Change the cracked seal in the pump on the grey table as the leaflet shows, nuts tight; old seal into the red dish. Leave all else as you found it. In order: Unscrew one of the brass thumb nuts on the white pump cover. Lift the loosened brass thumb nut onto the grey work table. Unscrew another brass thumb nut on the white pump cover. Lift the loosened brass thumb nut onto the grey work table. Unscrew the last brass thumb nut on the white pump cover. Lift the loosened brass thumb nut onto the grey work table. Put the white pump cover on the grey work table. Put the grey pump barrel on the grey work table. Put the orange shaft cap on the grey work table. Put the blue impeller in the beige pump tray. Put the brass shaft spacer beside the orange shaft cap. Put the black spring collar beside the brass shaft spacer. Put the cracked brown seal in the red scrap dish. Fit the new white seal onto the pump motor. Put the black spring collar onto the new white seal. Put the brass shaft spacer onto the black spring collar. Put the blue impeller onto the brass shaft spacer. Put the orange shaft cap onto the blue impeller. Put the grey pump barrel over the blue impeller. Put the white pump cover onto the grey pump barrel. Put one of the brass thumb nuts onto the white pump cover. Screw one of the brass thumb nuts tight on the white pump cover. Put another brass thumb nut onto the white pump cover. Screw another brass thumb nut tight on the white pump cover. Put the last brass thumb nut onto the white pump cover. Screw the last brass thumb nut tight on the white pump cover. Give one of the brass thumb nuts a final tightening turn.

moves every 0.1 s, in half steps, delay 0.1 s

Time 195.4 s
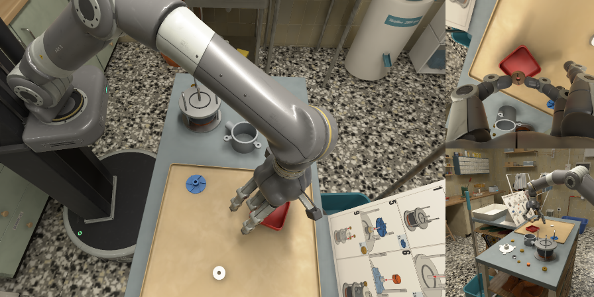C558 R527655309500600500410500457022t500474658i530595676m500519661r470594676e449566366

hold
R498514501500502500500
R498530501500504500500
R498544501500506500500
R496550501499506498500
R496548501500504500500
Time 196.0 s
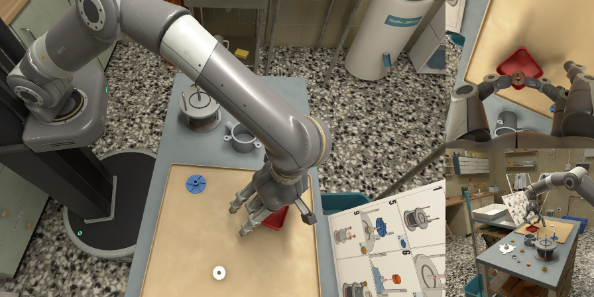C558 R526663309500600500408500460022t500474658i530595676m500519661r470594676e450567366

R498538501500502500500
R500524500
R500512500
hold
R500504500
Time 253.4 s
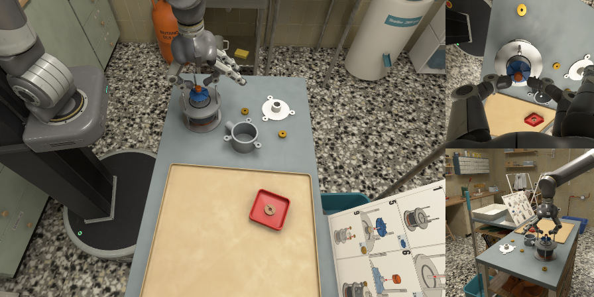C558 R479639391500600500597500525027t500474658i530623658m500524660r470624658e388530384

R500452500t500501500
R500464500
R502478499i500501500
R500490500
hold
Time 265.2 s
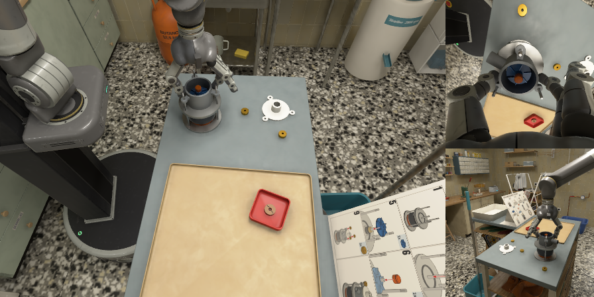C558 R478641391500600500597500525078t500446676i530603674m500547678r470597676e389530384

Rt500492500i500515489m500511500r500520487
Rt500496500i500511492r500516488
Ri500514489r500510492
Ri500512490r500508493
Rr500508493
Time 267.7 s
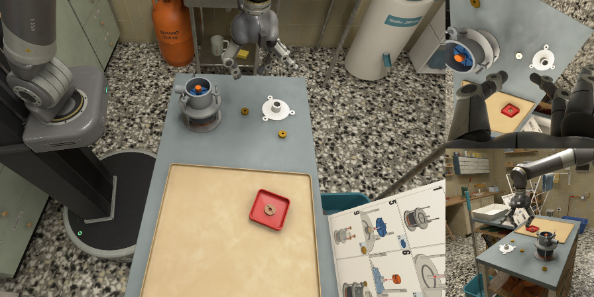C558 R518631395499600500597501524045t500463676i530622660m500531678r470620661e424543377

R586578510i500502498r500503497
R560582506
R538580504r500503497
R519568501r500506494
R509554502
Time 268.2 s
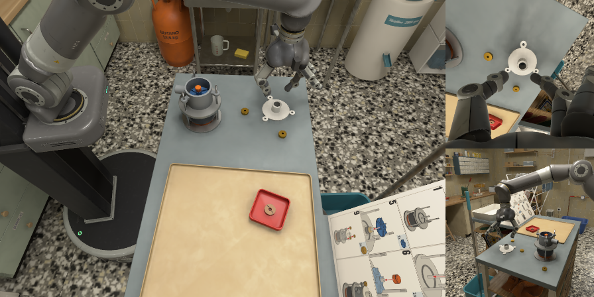C558 R540654397499600500597501524044t500465676i530624657m500533678r470618663e447562378

R502536501r500507494
R500520500
R498510499r500503497
Rr500503497
R500502500r500503497
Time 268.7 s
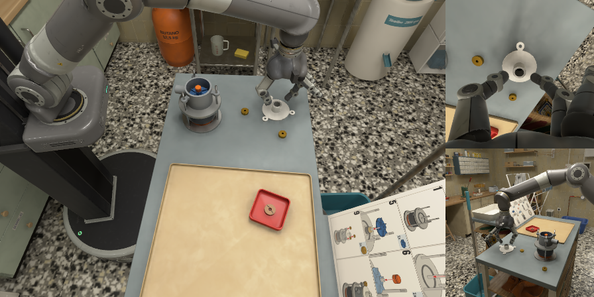C558 R540661397500600500597500524044t500465676i530624657m500533678r470622659e448563378

Rr500503497
Rr500503497
Rr500505496
Rr500505496
hold
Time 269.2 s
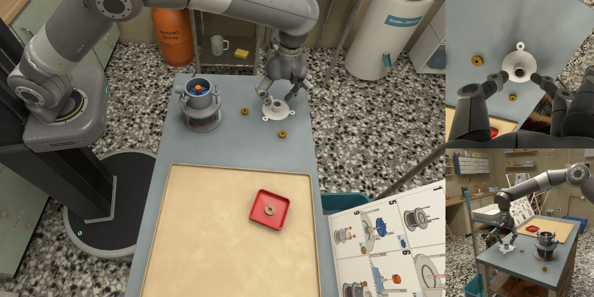C558 R540661397500600500597500524044t500465676i530624657m500533678r470621660e448563378

R500502500
R500512500
R500522500500498500500
R500528500
R499528498
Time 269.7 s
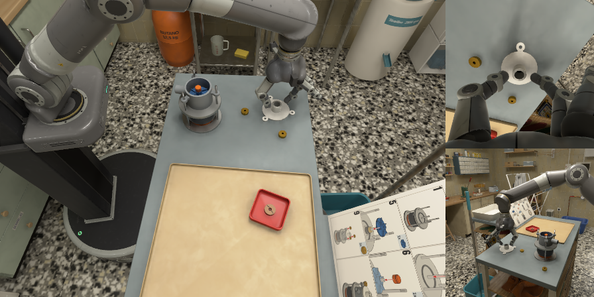C558 R540666397500600500597500525044t500465676i530624657m500533678r470625657e449564377

R499518498
R500508500
R500504500
R500504500
hold
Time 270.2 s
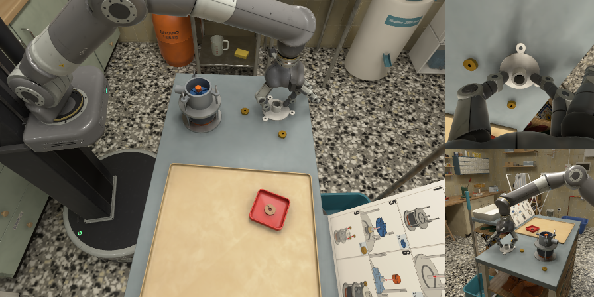C558 R540669397500600500597500525044t500465676i530624657m500533678r470625657e450565377

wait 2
Rt500505500m500495500
hold
Rt500505500
Rt500505500m500496500
Rt500505500m500496500
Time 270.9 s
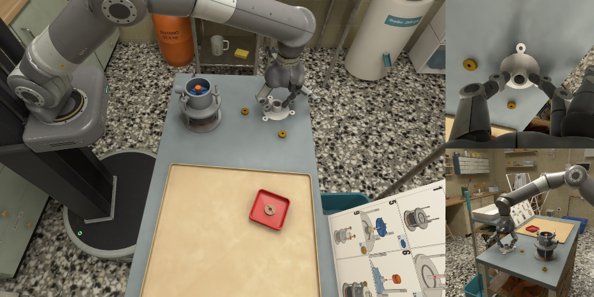C558 R540669397500600500597500525036t500469676i530624657m500528678r470625657e450565377

Rt500505500m500496500
Rt500505500m500496500
Rt500503499m500494498r500499500
Rt500511496i500495504m500482494r500496503
Rt500518493i500493506m500471488r500493506
R500490500t500520492i500493506m500469487r500492506
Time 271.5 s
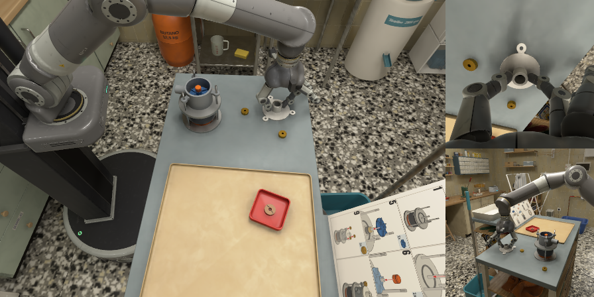C558 R540669397500600500597500525028t500474676i530623658m500525678r470623658e450565377

R500474500t500521492i500492506m500469486r500492506
R498452501i500492506r500492506
R494430500i500492506r500492505
R483410498i500492505r500492505e470466496
R470396496i500492505r500492505
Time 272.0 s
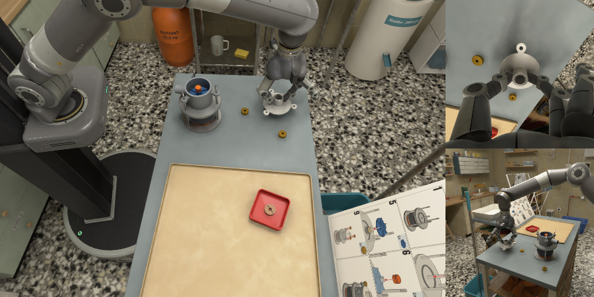C558 R540659397500600500597500525026t500475675i530612667m500524678r470611667e447562378

R451394495i500493504r500492505
R432400494i500493504r500492505
R415412492i500494503r500492504
R400426490
R390440491i500496502r500496502
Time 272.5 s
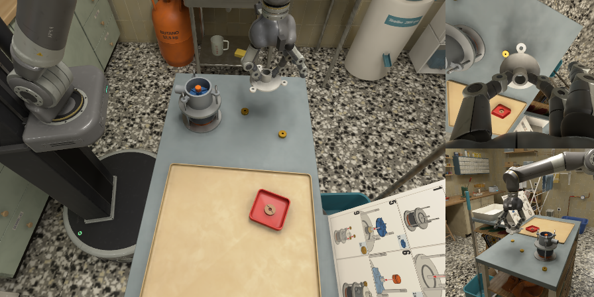C558 R524632395501600500597499525025t500475675i530601674m500524678r470599674e428546377

R385452490
R385462488i500497501r500498501
R389468489
R400480490501502504500
R412498491i500499500
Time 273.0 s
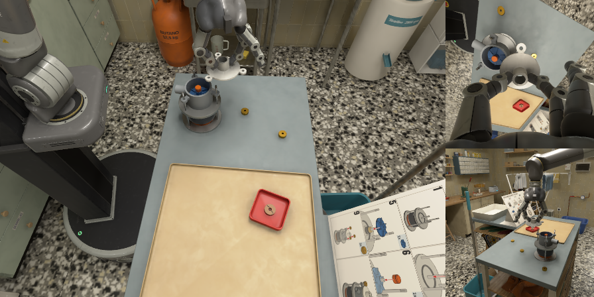C558 R491618392501600500597499525025t500475675i530596676m500524678r470595676e391531383

R436518493
R462532496
R482534497
R495524497
R500512500
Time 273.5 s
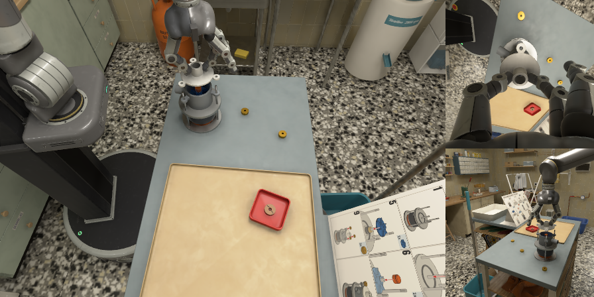C558 R478624391500600500597500524025t500475675i530595676m500524678r470595677e383530386

hold
R500502500
hold
hold
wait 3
R498510499
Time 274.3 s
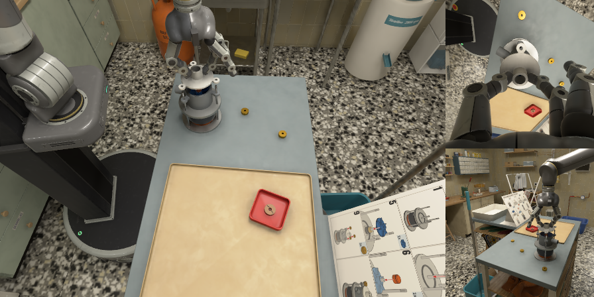C558 R478625391500600500597500524025t500475675i530595676m500524678r470595677e383530386

R496518499500502500500
R498516499
R499510498
R500510500
R498510501
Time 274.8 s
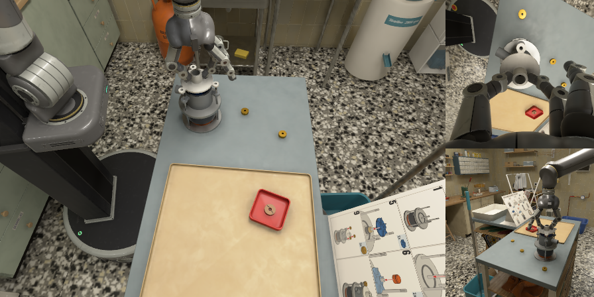C558 R478628390500600500597500524025t500475675i530595676m500524678r470595677e384530385

R498514501
R500516500499502498500
R500514500
R500510500500500500500
R500506500
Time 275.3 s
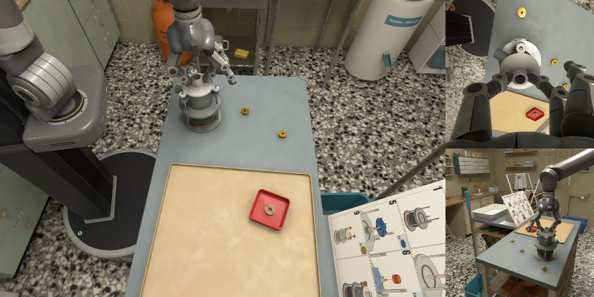C558 R478633390500600500597500523025t500475675i530595676m500524678r470595677e385530385

R500504500
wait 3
Rt500510497m500483495
Rt500501500m500499500
Rt500498500m500501500
Rt500497500m500502500
Rt500496500m500503500
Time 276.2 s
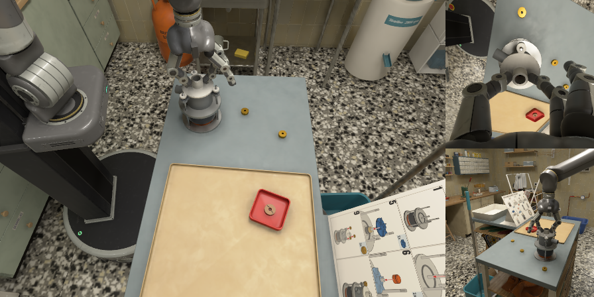C558 R478633390500600500597500523030t500473676i530595676m500526678r470595677e385530385

Rt500495500i500509496m500504500r500509496
Ri500519490m500504500r500517491
Ri500520489r500523486
Ri500516489m500501500r500519487
Rt500499500i500511491r500512491
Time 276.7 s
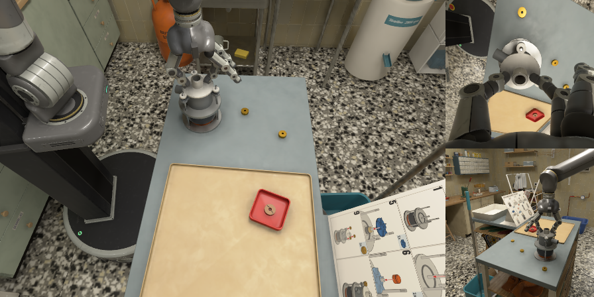C558 R478633390500600500597500523039t500468676i530614666m500530678r470613666e385530385

R500490500i500505496r500507494
R500474500i500510491r500504496
R504454499500498500500i500509492r500503497
R510434497500496500500i500505496r500504496
R536440488500492500500i500505496r500503497
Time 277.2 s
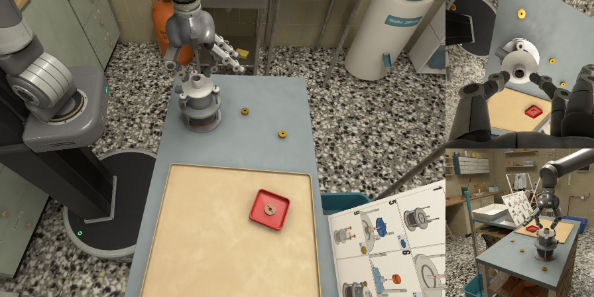C558 R478626390500600500597500524040t500468676i530621660m500530678r470620661e384530386

R578470474500486500500i500503497
R609500466501478502500
R619516463501474502500i500502498r500503497
R618522463500472500500r500503497e615540452
R618524463499470498500
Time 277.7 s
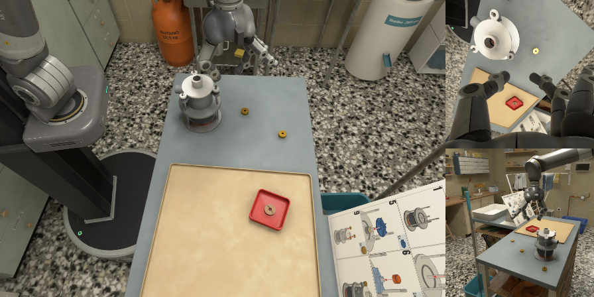C558 R506622382499600500590501544040t500468676i530623659m500530678r470618663e410536376

R620524461499468498500r500506494
R619524463499468498500
R609536468499468496500
R594560472499470496500
R566584478499472498500
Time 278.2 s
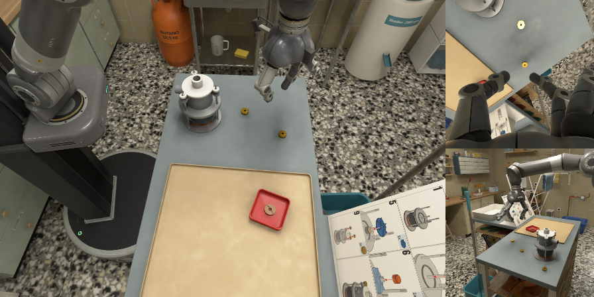C558 R534629373499600500575500567040t500468676i530623658m500530678r470619662e434551369

R538602487499476498500
R517602495499480496500
R508590498499486496500
R504576499499490498500
R500560500
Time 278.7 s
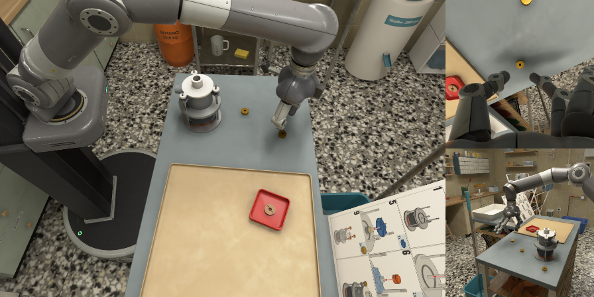C558 R542657371499600500560501580040t500468676i530623658m500530678r470619662e447564365

R498542501e505510486
R500524500
R500514500
R501506502
hold
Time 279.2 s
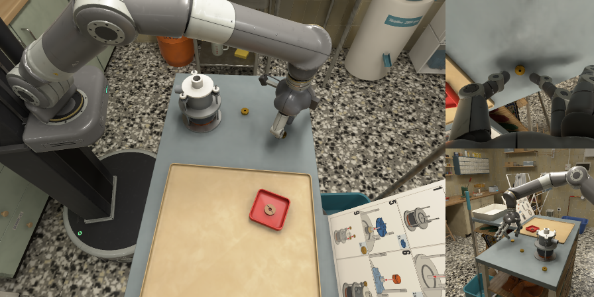C558 R542663371500600500560501580040t500468676i530623658m500530678r470619662e448566364

R500500500
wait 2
R500512500t500502499i500501499m500496499
R500524500t500509498i500499501m500486496r500503497
R500530500t500504499i500501499m500494498r500506495
R500526500t500511498i500499501m500485496r500503498
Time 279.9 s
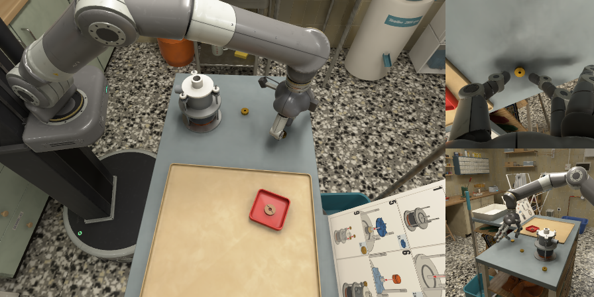C558 R542666371500600500560500580033t500469675i530622659m500526677r470619662e449567363

R500518500t500497501i500503497m500507502r500508493
R500512500m500508503r500504496
Rt500493502m500512504
R500504500t500496501i500504496m500505501
hold
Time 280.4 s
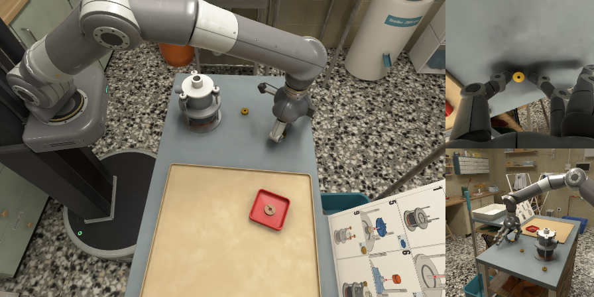C558 R542671371500600500560500580033t500471675i530622660m500527678r470624657e450569363

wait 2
Rt500504500i500503497m500496500
Rt500505500
Rm500496500
Rt500505500i500503497m500495500
Rt500505500
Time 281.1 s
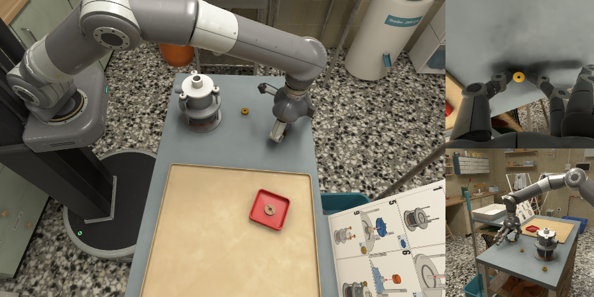C558 R542671371500600500560500580028t500473676i530621660m500525678r470625656e450569363

Rt500505500m500496500
Rt500501500m500495500
Rt500503499i500503497m500495498r500498502
Rt500507498i500499500m500489496r500494505
Rt500511496i500496504m500484494r500493506
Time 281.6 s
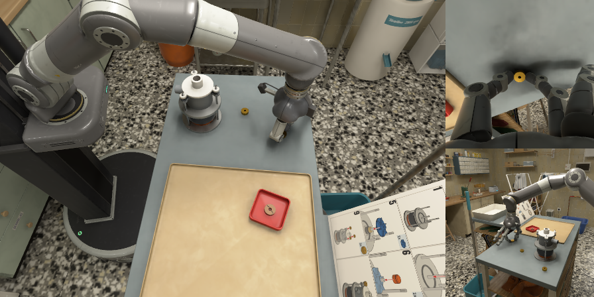C558 R542671371500600500560500580022t500476676i530620661m500521678r470624657e450569363

R500498500i500494505m500486495r500492506
R500484500t500511496i500494504m500485495r500492506
R500464500i500494504r500492506
R496442501i500495504r500492505
R491426505i500493504m500484494r500492505
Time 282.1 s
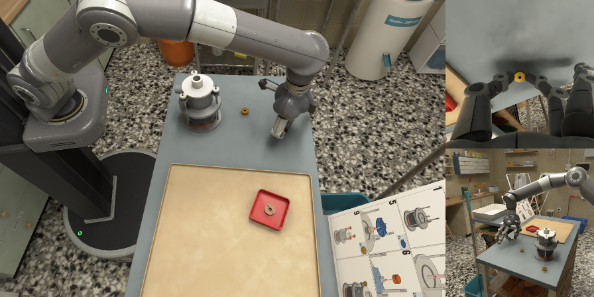C558 R542664371500600500560500580020t500477675i530610669m500521678r470611667e448566364

R478408510i500493504r500492505
R464398518i500495503r500492505
R445402527i500495503r500492505
R431412536i500495502r500492504
R418424541i500497501
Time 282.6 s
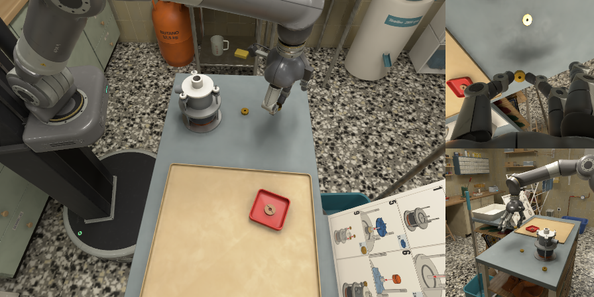C558 R532640376501600500560500580020t500477675i530602673m500521678r470600674e437554367

R409436546i500498501r500496502
R402448550i500496502r500497501
R398458551
R396466551
R396468551
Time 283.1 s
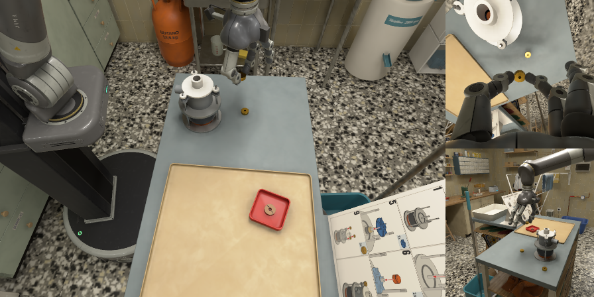C558 R503624390501600500560500580020t500477675i530596676m500521678r470594676e406535377

R402470550
R409474546
R419484539
R430492534
R451508526
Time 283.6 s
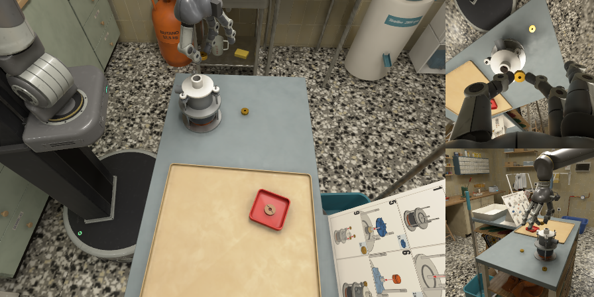C558 R481618401501600499560500580020t500477675i530596676m500521678r470594676e386530385

R469520517
R485520506
R494514502
R500508500
hold
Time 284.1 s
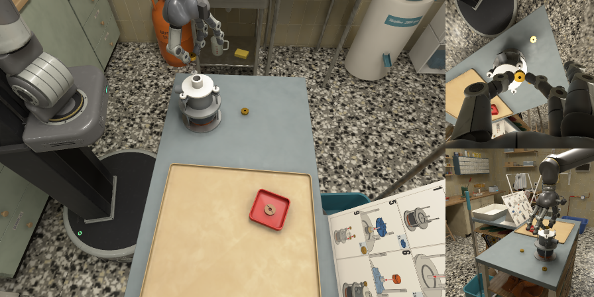C558 R475622404500600500560500580020t500477675i530596676m500521678r470594676e380529388

R500502500
hold
hold
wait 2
R500514500
R500526500
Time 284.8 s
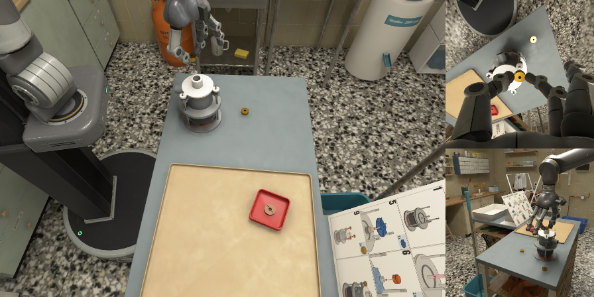C558 R475623404500600500560500580020t500477675i530596676m500521678r470594676e380529388

R500530500
R500528500
R498522499
R499514498
R500510500
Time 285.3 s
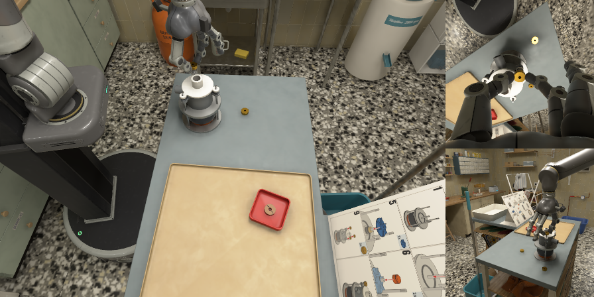C558 R475631404500600500560501580020t500477675i530596676m500521678r470594676e383530387

R500510500
R498510501
R498508501500506500500
R500504500499542498500
R500502500500578500500
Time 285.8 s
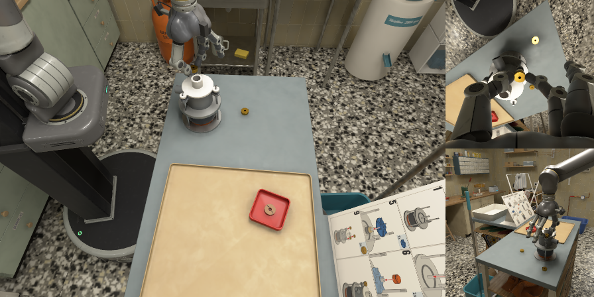C558 R475633404500600500571500571020t500477675i530596676m500520677r470594676e383530387

R500500500502592499500
R502500499500596500500
R500500500500596500500
R500500500500588500500
R500500500500554500500
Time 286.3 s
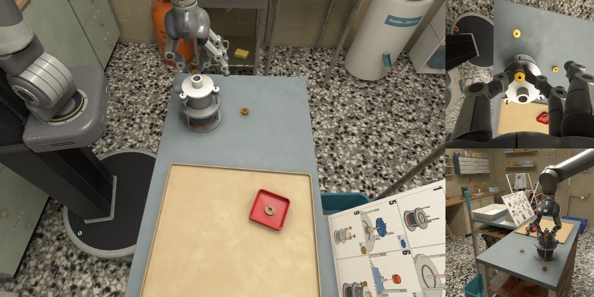C558 R475633404500600500600500497020t500477675i530596676m500520677r470594676e384530387

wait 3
R500500500500500500500t500505499m500492498
Rt500499500m500499500
Rt500498500m500501500
Rt500497500m500503500
Rt500497500m500503500
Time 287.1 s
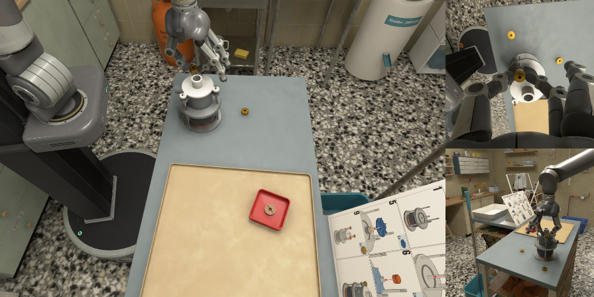C558 R475633404500600500598500481024t500475676i530596676m500522678r470594676e384530387

hold
Ri500507497r500507497
Ri500517490m500501500r500516491
R500496500t500499500i500521487m500501500r500517491
R500488500i500519487m500501500r500516490
R500478500i500513490m500501500r500514490
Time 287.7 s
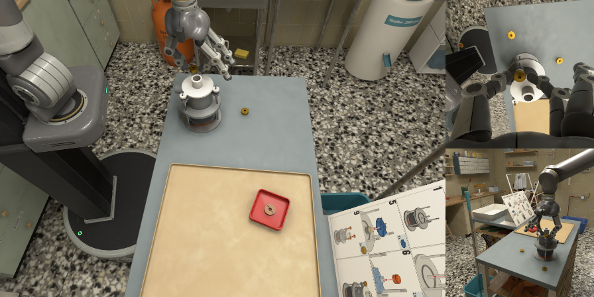C558 R475632404500600500598500481030t500472676i530616664m500525678r470611667e383530387

R500474500i500508493r500512490
R498480501r500509493
hold
hold
Ri500501499
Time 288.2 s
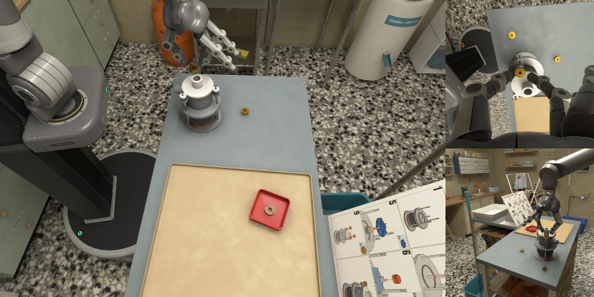C558 R474628404500600500598500481030t500472676i530624657m500526678r470624657e382530387

hold
R502500499500478500500t500509500m500491500
R502500499500440500500t500504499m500494498
R499500498500416500500t500502500m500498500r500501499
R498500499500408500500t500505500m500495500
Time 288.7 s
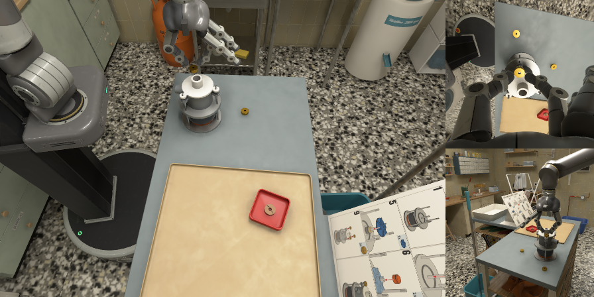C558 R475628404500600500598500521020t500476676i530625657m500520677r470624657e382530387

R500500500500406500500t500504500m500497501
R502502499500408500500t500505500m500496500
R500502500500408500500t500505500m500496500
R498500501500408500500t500510496i500498502m500484493r500497502
R500500500500408500500t500503500i500501500m500497500r500499500
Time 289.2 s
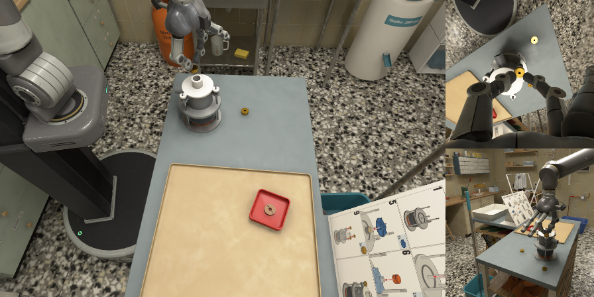C558 R475628404500600500544500590006t500483675i530624657m500513677r470624657e382530387

R502500499500408500500t500512495i500497503m500482492r500497503
R500500500500408500500t500498502i500500499m500506504r500502499
R500500500500408500500t500508497i500498502m500488495r500498502
R500502500500406500500t500497502i500504496m500507503r500501499
R500508500498406501500
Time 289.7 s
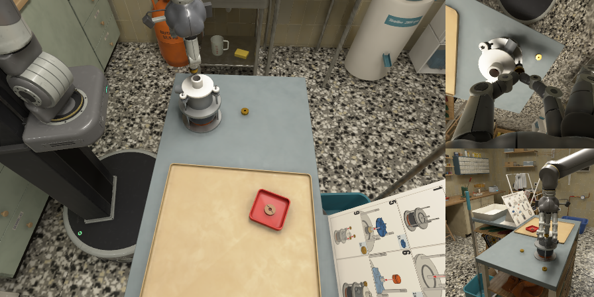C558 R475628404500600500456500590000t500487674i530621660m500507676r470622659e382530387

R500512500498414501500i500504496
R500510500500476500500i500504496m500503501
R499508498500552500500
R499508498500588500500m500502501
R502508499500596500500
